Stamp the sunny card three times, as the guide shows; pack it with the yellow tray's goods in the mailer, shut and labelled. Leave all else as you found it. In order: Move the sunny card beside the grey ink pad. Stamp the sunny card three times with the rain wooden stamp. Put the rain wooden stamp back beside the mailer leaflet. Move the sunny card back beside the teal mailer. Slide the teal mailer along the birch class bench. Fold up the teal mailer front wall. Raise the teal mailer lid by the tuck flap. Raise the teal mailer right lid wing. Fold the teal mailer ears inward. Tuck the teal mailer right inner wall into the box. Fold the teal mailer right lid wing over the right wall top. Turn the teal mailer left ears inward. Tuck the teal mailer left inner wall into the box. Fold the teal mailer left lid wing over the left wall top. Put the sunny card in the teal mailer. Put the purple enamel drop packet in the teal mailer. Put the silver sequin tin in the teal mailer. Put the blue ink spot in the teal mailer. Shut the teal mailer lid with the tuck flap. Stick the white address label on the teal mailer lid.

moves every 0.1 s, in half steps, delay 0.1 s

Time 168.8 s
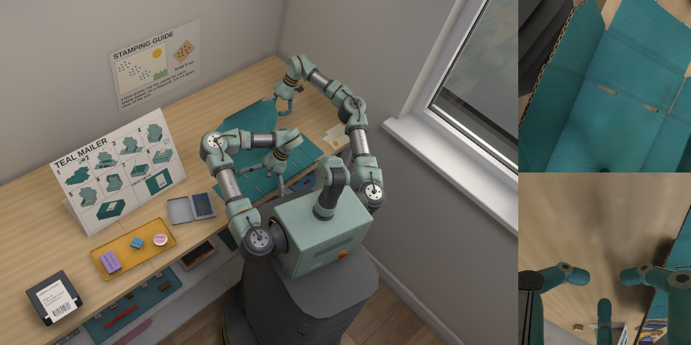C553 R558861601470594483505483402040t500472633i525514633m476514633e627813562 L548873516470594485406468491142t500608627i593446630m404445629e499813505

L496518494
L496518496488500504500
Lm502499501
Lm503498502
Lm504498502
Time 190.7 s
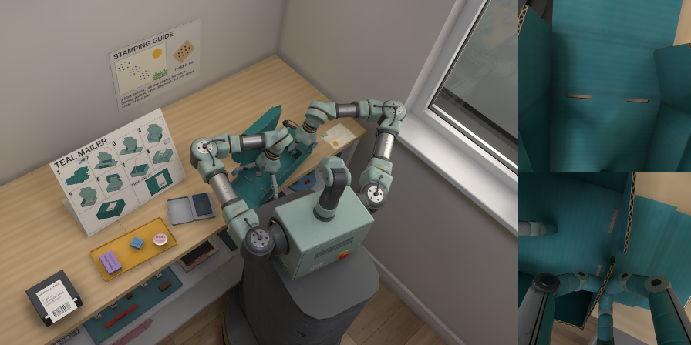C553 R582871555482598499579515560000t500489633i505504632m495505632e662810557 L545875519480598490402480501142t500609628i597444627m404445628e490818501

R512496508492546498500 Lt500503496i497501502
R512496506492544498500
R512498504492542496500 Li497501502
R510498502494536496500
R506498500496524498500 Lt500504496i501499499
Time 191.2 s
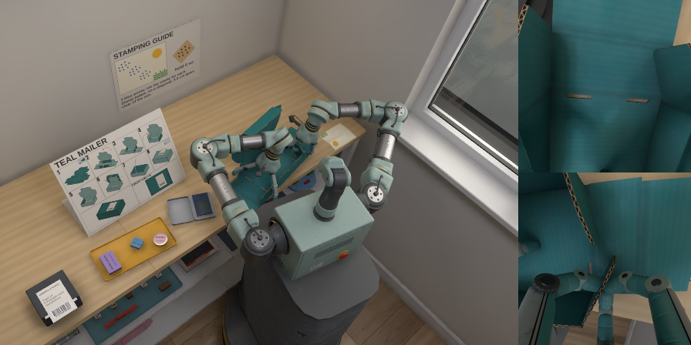C553 R585871557484599500594515529000t500489633i506504632m495504632e664811557 L545875519480598490402480501142t500608628i593446630m404445628e490818501

hold
Li502498498
hold
Li502499499
Rt500515489i482489483m517488482 Li501499499
Rt500505497i493496495m507495495
Rt500499500i501500500m499500500
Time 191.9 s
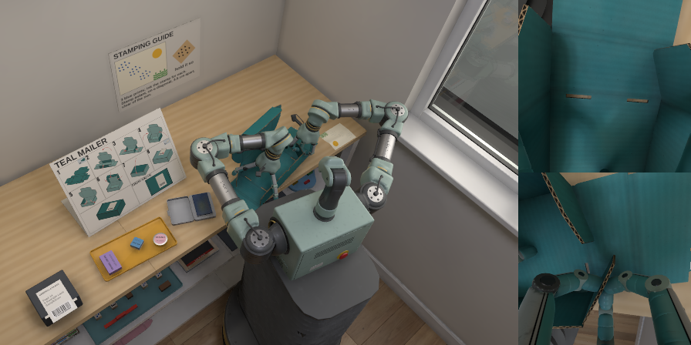C553 R585870557485599500596515522002t500488634i506504632m495505633e664811556 L545875519480598490402480501142t500608628i596444628m404445628e490818501

Rt500498500i502501500m498501500
Rt500497500i503502500m497502500 Li499500501
Rt500496499i503502499m497502499
Rt500489500i510506500m488506500
Rt500485499i515508500m484508500 Li498501502
Rt500489499m485507500 Li497501502
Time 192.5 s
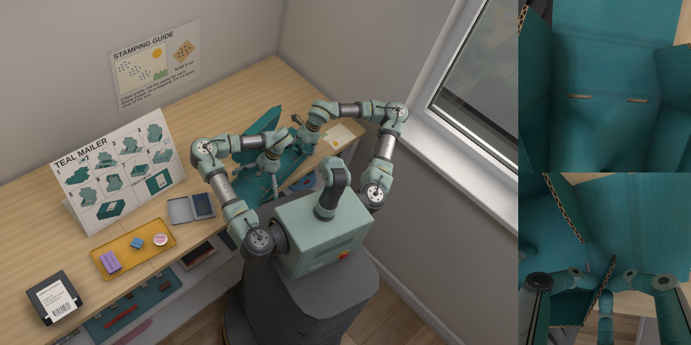C553 R586871557484599499596515522018t500480634i513508632m488508632e665811556 L545875519480598490402480501142t500608628i597444627m404445628e490818501

Rt500495499
Li498501502m515510512
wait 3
Li499500501
hold
hold
R498494500
R498490500
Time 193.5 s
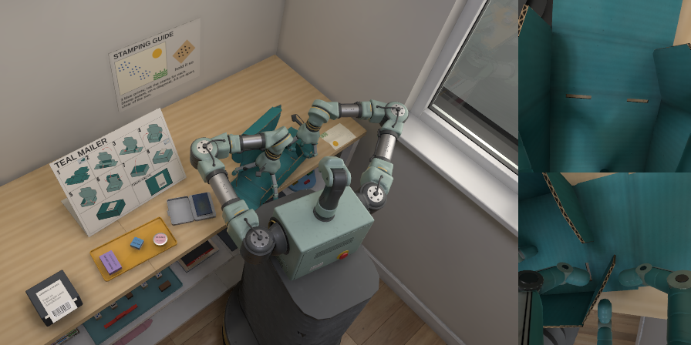C553 R586871557484599499596515522040t500472633i524514632m476514632e665811556 L545875519480598490402480501142t500608628i596444628m404445628e490818501

R498480500
R498468498 Li498501502
R498448498 Lm516510513
R498436498
R500448500 Li498501502
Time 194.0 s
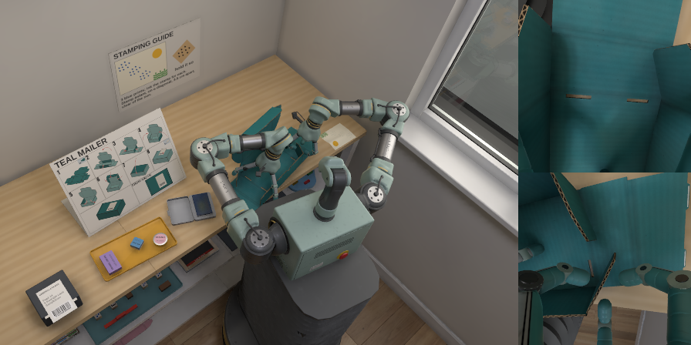C553 R585864557484599499596515522040t500472633i524514632m476514632e665807555 L545875519480598490402480501142t500608628i596445628m404445628e490818501

hold
L494520492
Li498501502
hold
R498500498498502500500
R502500502496512500500 Li498501502
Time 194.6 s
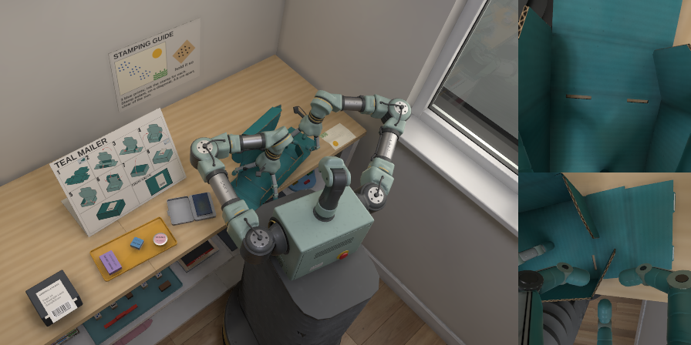C553 R586859557484599499596515522040t500472633i524514632m476514632e665806555 L545875519480598490402480501142t500607628i596445628m404445628e490817501

R506498506494522498500
R508498508492530498500
R510498508490532498500 Lt500503497m517511514
R510500508490534498500
R510498510490534498500 Lm518511514
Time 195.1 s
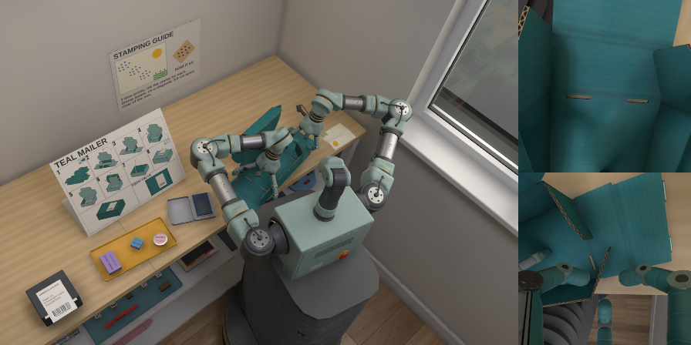C553 R587860558485599497599515506040t500472633i524514632m476514632e666807555 L545875519480598490402480501142t500607628i595445629m404445628e491817501

R508498510492534498500
R508498510492532498500
R510500508492532498500
R510500508490532498500 Lt500503497
R510500508490532498500
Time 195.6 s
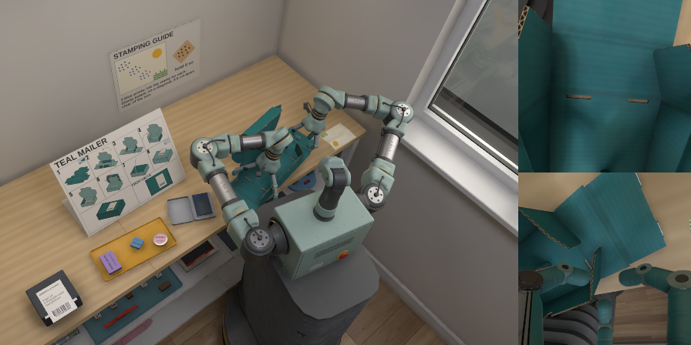C553 R589860560485599494597514480040t500472633i524514632m476514632e668808554 L545875519480598490402480501142t500608628i595445629m404445628e490817501

R508500510490532496500
R508498508490532496500 Lm519511514
R510498508490534496500e502500498
R510498508490534496500e506498496 Li498500501
R510500510492532496500
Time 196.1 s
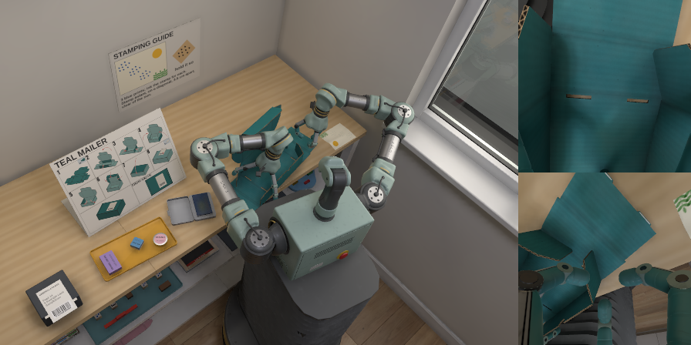C553 R592860562485598490589510456040t500472633i524514632m476514632e669809554 L545875519480598490402480501142t500608628i595445629m404445628e490817501

R508498510492532496500
R510498510492532496500
R510498508490532494500 Lt500504497i501499499
R510500508490532494500 Li502499499
R510500508490532494500
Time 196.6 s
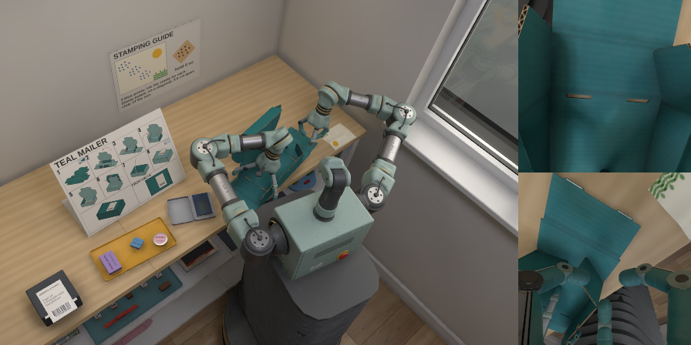C553 R595860565485598487574503433040t500472633i524514632m476514632e671810553 L545875519480598490402480501142t500608628i594445630m404445628e490818501

R508500508490532494500 Li501499499
R510498508490532494500 Lt500502498
R508500508492532494500 Lm519510514
R508510508492530494500 Lt500501498i499501501
R506520508492528494500
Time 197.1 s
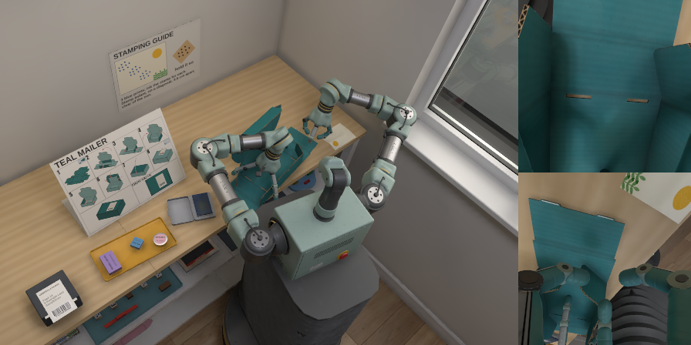C553 R597860566485597483556494417040t500472633i524514632m476514632e672811553 L545875519480598490402480501142t500609627i596444628m404445628e490818501

R504528508492528494500
R504532508494526494500
R500552504496518496500
R492566500
R474556495 Lm518511514
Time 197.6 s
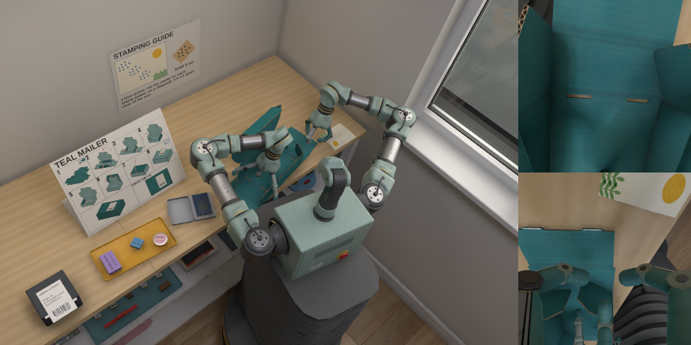C553 R598866568485597481540488409040t500472633i524514632m476514632e672814554 L545875519480598490402480501142t500608628i595445629m405445628e490818501

R458528494
R450506488 Li500499500
R449498482
R455498470
R459498461m498499501
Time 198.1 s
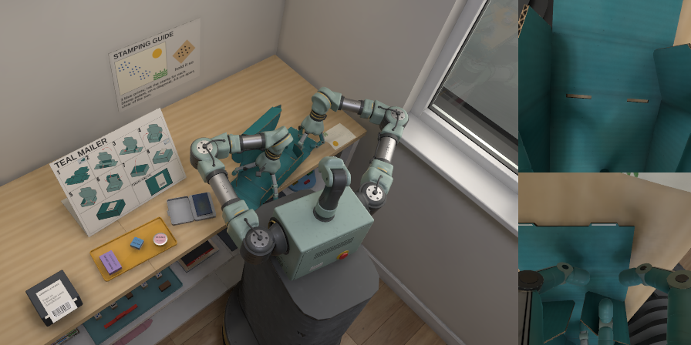C553 R591874566485597481540488409039t500472633i524514632m478515632e667818557 L545875519480598490402480501142t500608628i597444627m404445628e490818501

R468500455m497499501 Li498501502
R478500451 Li497501503
R490498448m497500501
R498498454
R499498482 Li497501502
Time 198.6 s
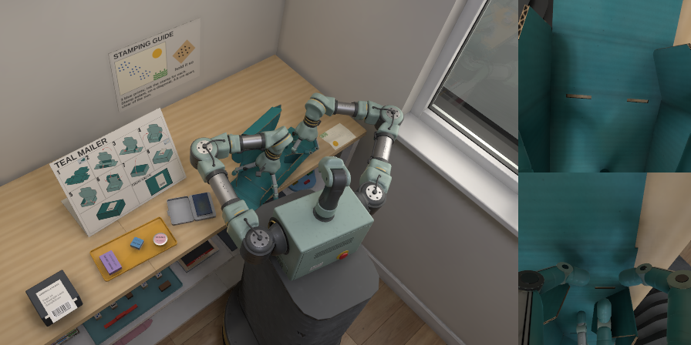C553 R585874557485597481540488409040t500472633i524514632m476513632e663818558 L545875519480598490402480501142t500608628i597444628m404445628e490818501

R497498514m499501501
R499498540 Li497501502
R506498548
R518498547m501501500 Lm519511514
R528498543 Li501500499
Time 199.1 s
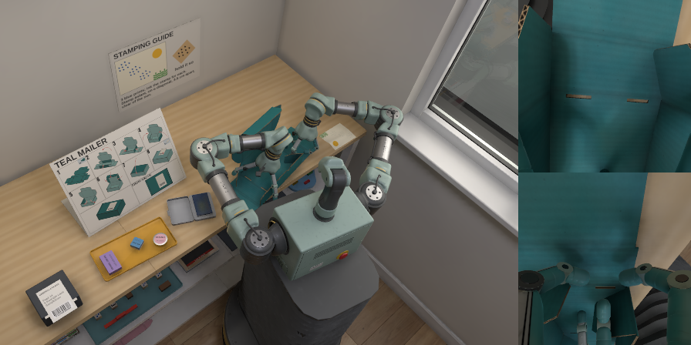C553 R585874561485597481540488409041t500472633i524514632m474514633e663818558 L545875519480598490402481501142t500608628i593446630m404445628e490818501

R535498535 Lt500503497
R539498525m501500499 Li502499499
R528498513 Li502498498
R514498505 Li502499498
hold
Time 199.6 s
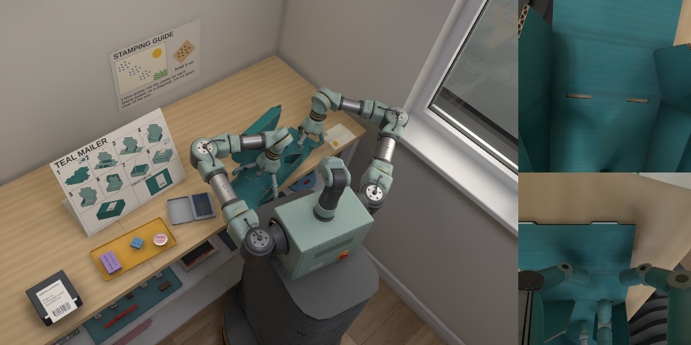C553 R592874567485597481539488409040t500472633i524514632m475514633e668818556 L545875519480598490402480501142t500608628i596445628m404445628e490818501

hold
Li501499499
R498496498t500496500i504502500m497502500 Li502498498
R498486498t500493505i512507510m489506510e496486500
R498474498502500500500t500483513i517510514m484510514
R498464498504502500500t500476513i522513512m478513512
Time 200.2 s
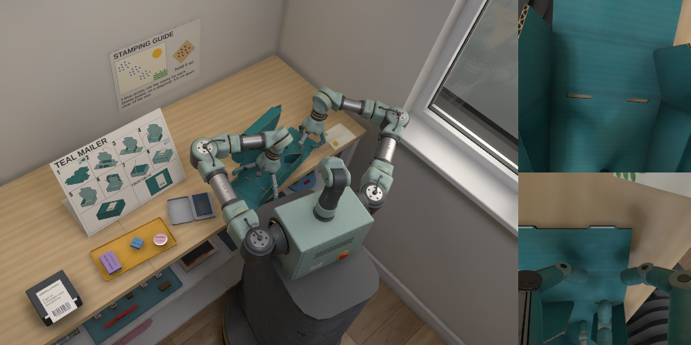C553 R593873567485597481539488409047t500469634i527516634m472516634e668818556 L545875519480598490402480501142t500608628i596445628m405445628e490818501

R498462498t500479508i516510506m484509506
R498462498504502498500i510506502
R498464498504500498500m496502500 Lt500504497
R494468492506500498500t500497500 Li499500500
R488472486
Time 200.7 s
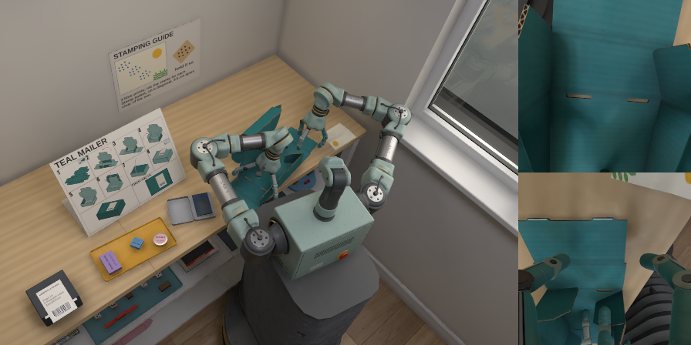C553 R592866567486598484538490408098t500444646i550529647m451528647e668813555 L545875519480598490402480501142t500608628i597444628m405445628e490818501

R483476481504500500500 Li499500500
R481476479504500500500 Lt500502498i501499499m518511514
R483476481506500500500 Li502498498
R483476481506502498500 Li503498497
R479484477 Lt500501498
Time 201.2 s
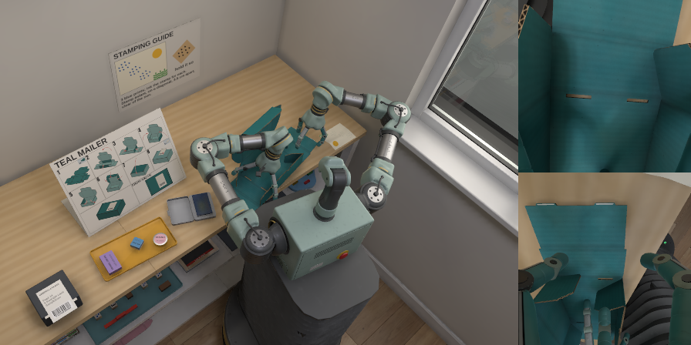C553 R589860563486598488538494408100t500442647i550529647m450529647e666809556 L545875519480598490402480501142t500609627i595445629m404445628e490818501

R477490473504502498500
R475496471 Li502499498
R475498471504500500500 Lt500502498
R475500471504500500500
R477500473
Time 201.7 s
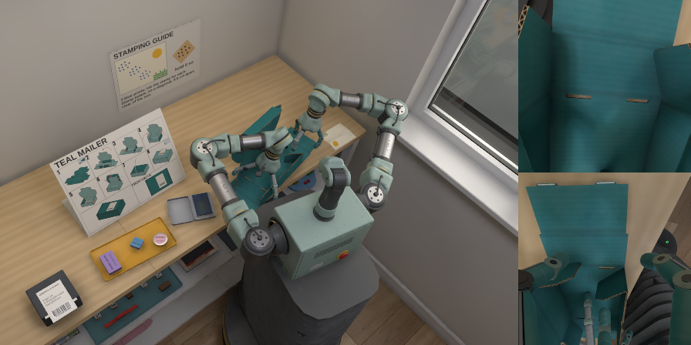C553 R585859558487599491538497407100t500442647i550529647m450529647e661808557 L545875519480598490402480501142t500608628i595445629m404445628e490818501

R483498481
hold
Lm519511514
hold
hold
R498524500
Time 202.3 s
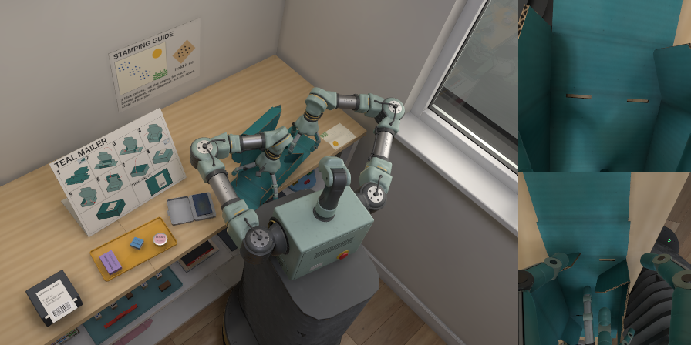C553 R582859555487599492537498407100t500442647i550529647m450529647e660808557 L545875519480598490402480501142t500608628i596445628m404445628e490818501

R498548500
R498562498
R500552500
R498530508
R499514516
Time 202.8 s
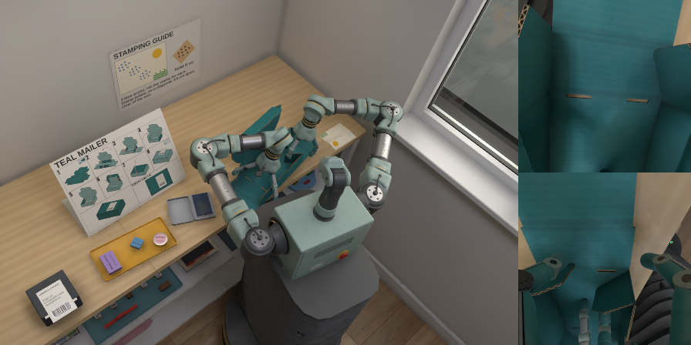C553 R582868555487599492537497407100t500442647i550529647m450529647e660813558 L545875519481598490402481501142t500608628i596445628m405445628e490818501

R497500524
R497498530
R499498532
R503498532
R505498530
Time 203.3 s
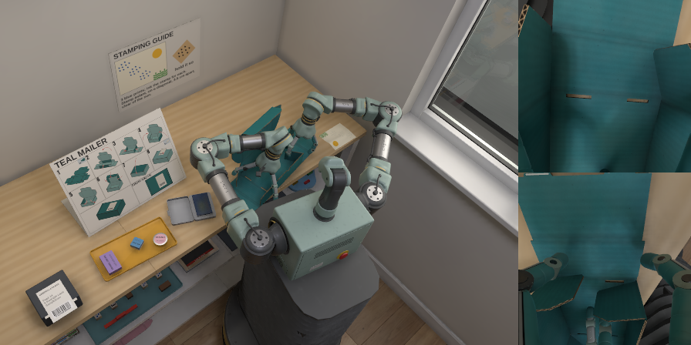C553 R582869562487599492538497407101t500442647i550529647m450531646e660814559 L545875519480598490402480501142t500608628i596445628m404445628e490818501

R507498526
R507498522m500497501
R507498516
R504498510
R500498502m502497500 Li502498498
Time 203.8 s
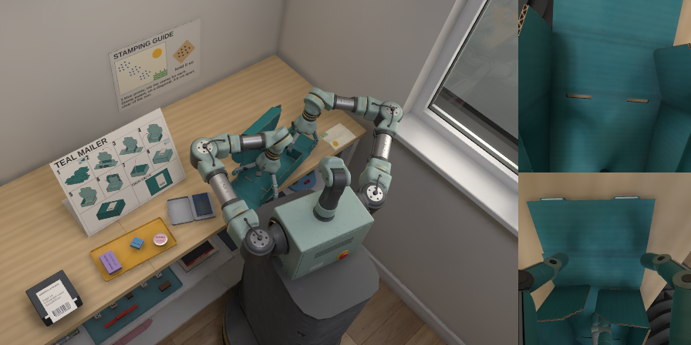C553 R584869566487599492538497407102t500442647i550529647m448530647e661814558 L545875519480598490402480501142t500608628i596445628m404445628e490818501

R492498486m502497500
R485496473m503497500 Li501499499
R485480471
R489460478m500501500 Li498501502
R494440488 Li498501502
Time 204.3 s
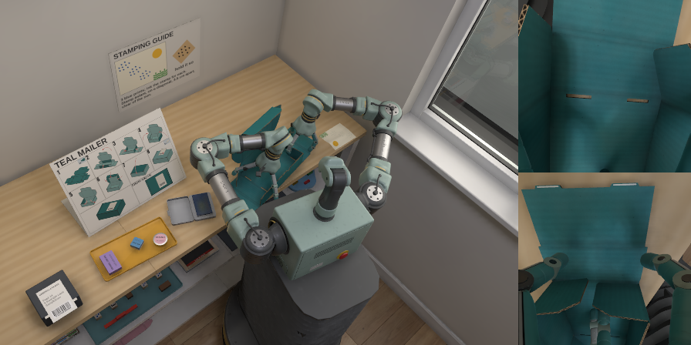C553 R582867562487599492537498407099t500442647i550529647m450527647e659812558 L545875519481598490402481501142t500608628i598443626m404445628e490818501

R498436494 Li498501502
R498452498 Li498501502
Li497501502
R498492498
Li498501502
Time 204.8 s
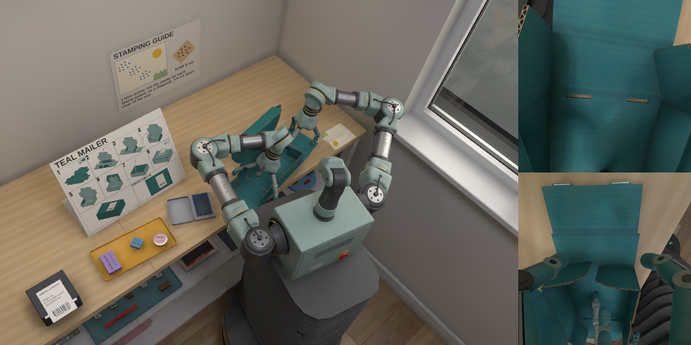C553 R582858562487599492537498407100t500442647i550529647m450529647e659808558 L545875519480598490402480501142t500608628i595445629m404445628e490818501

hold
R500498500500502500500t500504500i497498500m503499500
R506498510500514498500t500512500i490494500m510495500
R513498520498526496500
R519500525496536494500t500509500i490494499m510494499 Li499501501
R521500525494538494500t500506498i490494492m510494493
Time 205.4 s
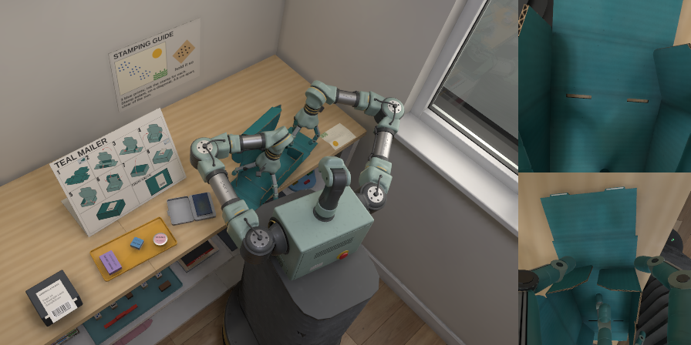C553 R583858564487599493529496404081t500452647i542524647m458524647e659808557 L545875519480598490402480501142t500608628i596445628m404445628e490818501

R521500527496540494500t500510492i490494489m510494489
R519502527496538494500t500512488i489494487m511494487
R515504527496538494500t500512488i491495492m509495491
R513508526496538494500t500510493i496498496m504498496 Lm518510514
R513512524496540494500t500506497i497498499m503498499 Li500499499
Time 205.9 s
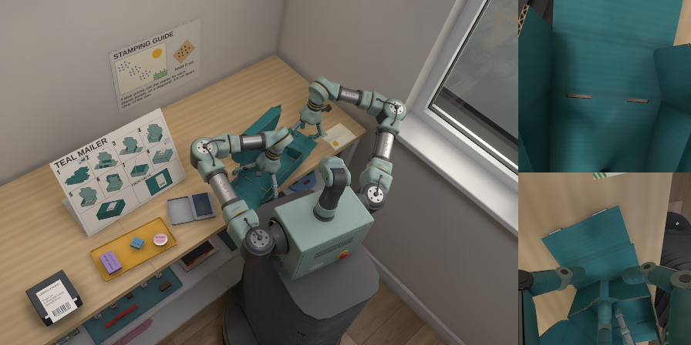C553 R588859570489599492499492400047t500468634i526515633m473516633e661808557 L545875519480598490402480501142t500608628i595446629m404445628e490818501

R513514524496540494500t500503502i495497497m506497497 Li501499499
R511516524496540494500t500492504i499499500m502499500
R509518524496538494500t500498499
R507522522498538494500t500504496i498499500m501499500e496506502
R505526522498538494500t500505496i501500500m499500500 Lm519511515
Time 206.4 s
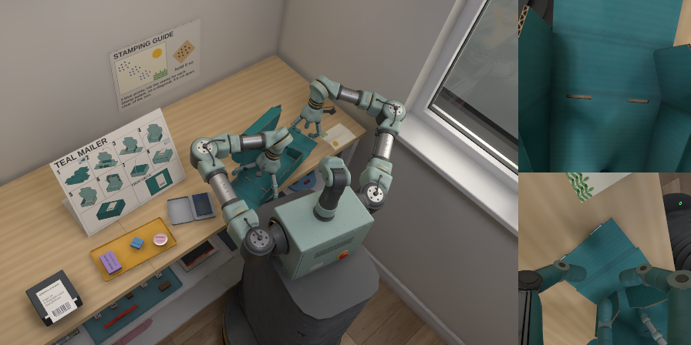C553 R590862575491599492470489405042t500468635i524514632m477514632e662810557 L545875519480598490402480501142t500608628i596445628m404445628e490818501

R505530522498538494500t500502499m499500500
R507536522496536494500
R507544522498534494500
R507546520498530494500
R504534514500520496500 Lm520511515
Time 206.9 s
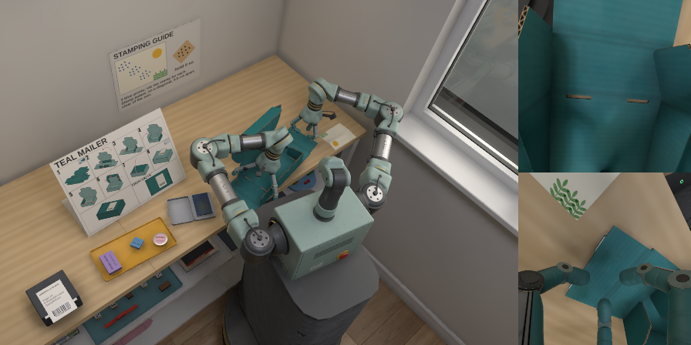C553 R592870580493599492444489418040t500472633i524514632m476514632e661814558 L545875519480598490402480501142t500608628i596445628m404445628e490818501

Lt500503498
hold
hold
R498500500 Lm520511515
R498512500 Lt500501499
R496524500500498500500
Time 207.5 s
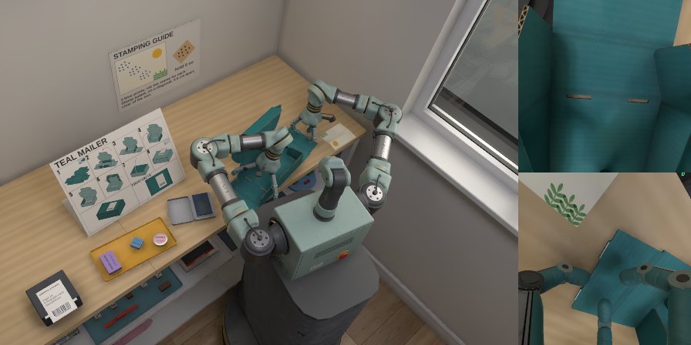C553 R593874582494599492439490421040t500472633i524514632m476514632e661816558 L545875519480598490402480501142t500610627i596445628m404445628e490818501

R496526498 Lt500500499
R496518496
R494508492
R490502486 Lt500501499m521511515
R490500486
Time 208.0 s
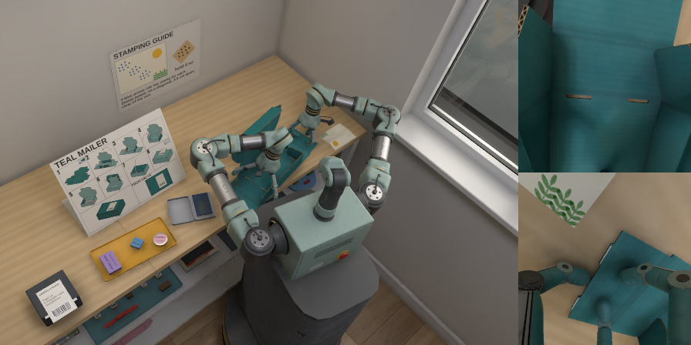C553 R592878582494599492440490421040t500472633i524514632m476514632e661818559 L545875519480598490402480501142t500608627i596445628m404445628e490818501

R490498488
R492498490
R492496488
Rt500503499
R494494492t500505498 Lm520511515
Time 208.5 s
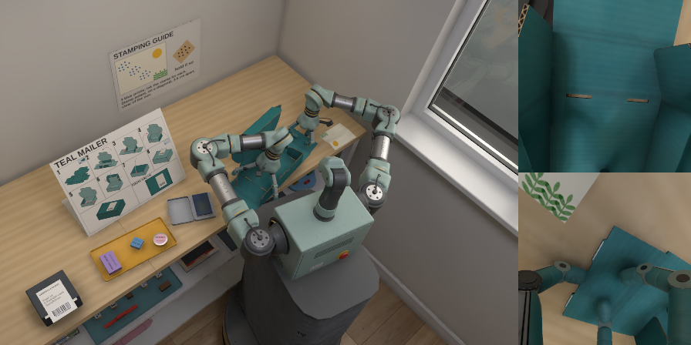C553 R591878580494600492440490421042t500469634i524514632m476514632e660819559 L545875519481598490402481501142t500609627i596445628m405445629e490818501

R496492494498500500500
R496490494t500507497
R496490494t500508497
Rt500509497
Rt500510496
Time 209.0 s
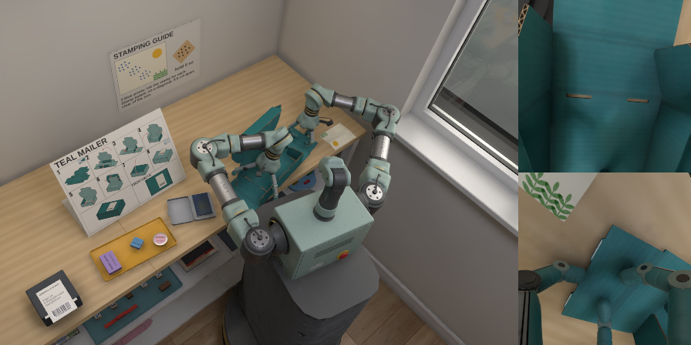C553 R591877580494599492439490421043t500468634i524514632m476514632e660818559 L545875519481598490402481501142t500609627i596445628m405445628e490818501

Rt500510496
R494498492t500511496
hold
R492498488t500511495
R490498486t500512495 Li499500501
R490494486
R490490486t500513494
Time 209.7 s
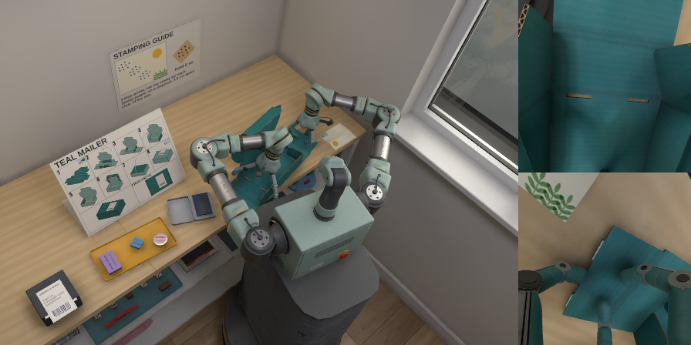C553 R591877580494600492439490421042t500469634i524514632m476514632e660818559 L545875519481598490402481501142t500609627i596445628m405445629e490818501

R490486486
R490484486t500514493
R490482486496498502500t500515492
R489482484
R487480484t500515492 Li498501502
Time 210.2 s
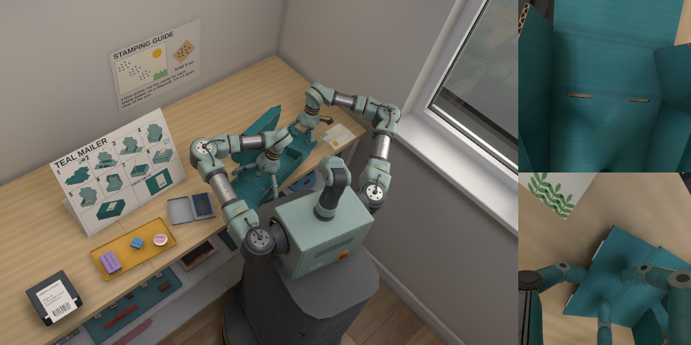C553 R590874579493599492439490421042t500470634i524514632m476514632e660816559 L545875519481598490402481501142t500609627i596444628m405445629e490818501

R487478482t500515492 Lm519510514
R485476481t500515493 Lt500501500i497501502
R485476481496498500500 Lt500501500
R483478479 Lt500499500
R483480479496500502500t500508499
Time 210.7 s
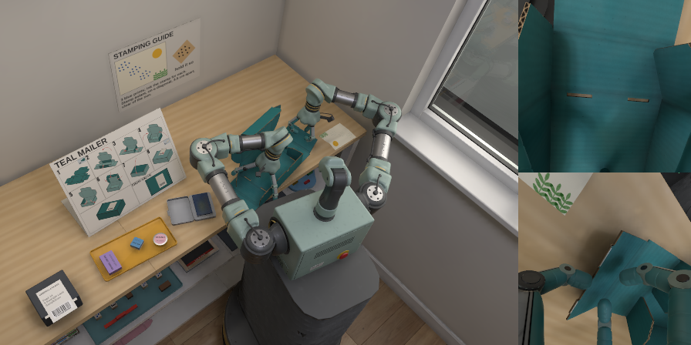C553 R589869578493599492440489421037t500477628i524514632m476514632e659814559 L545875519481598490402481501142t500610627i594446630m405445629e490818501

R483482479496500502500t500502502 Li501499499m519509514
R485482481t500498504 Li502498499
Rt500493505 Li502498498
R496490494t500490505 Lt500501500m518510514
Rt500491503
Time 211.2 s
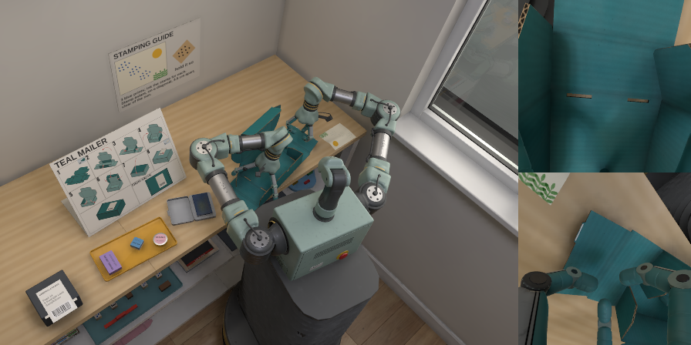C553 R586865574492599490440487421034t500481629i524514632m476514632e658812559 L545875519481598490402481501142t500608627i597444627m405445629e490818501

Rt500494502
hold
R502500502
R517508519494500504500
R531520539488500510500 Lm518509514
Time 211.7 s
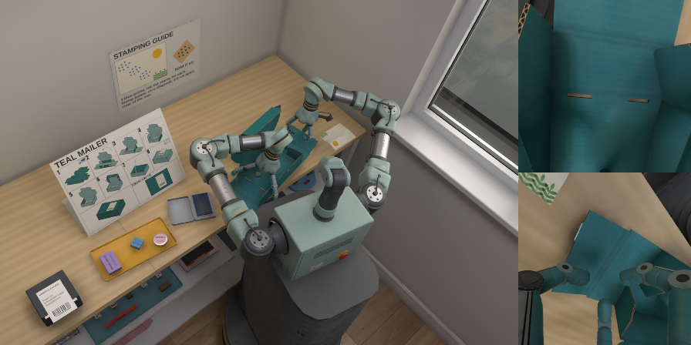C553 R586865574492599489440487421040t500472633i524514632m476514632e658812559 L545875519481598490402481501142t500610627i595445629m405445629e490818501

R536544543484502513500
R525560531484502513500 Li501500500
R508554510
R496534496
R485512485
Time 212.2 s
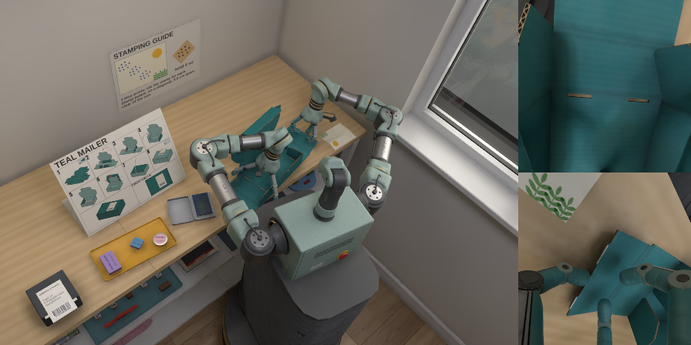C553 R592874580485597480441475424040t500472633i524514632m476514632e662819558 L545875519481598490402481501142t500610627i597444627m404445629e490818501

R483502479 Li497502503
R481498477 Lt500499500
R483494479 Li496502503
R483480481506500496500 Li497502502
R483462481510500492500 Li497502502
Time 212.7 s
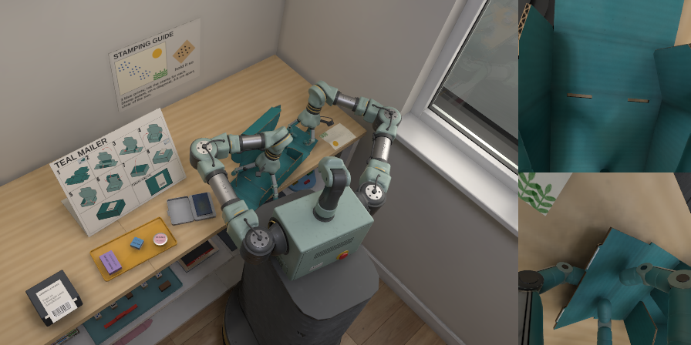C553 R589875577484597480441475424040t500472633i524514632m476514632e662821559 L545875519481598490402481501142t500609627i596445628m404445628e490818501

R481448477508500494500
R477444471498500500500 Li502499499
R471444463490498508500 Li503498498
R466444457486498510500t500502499 Li503498497
R462444451484500513500 Lt500501500i501499499
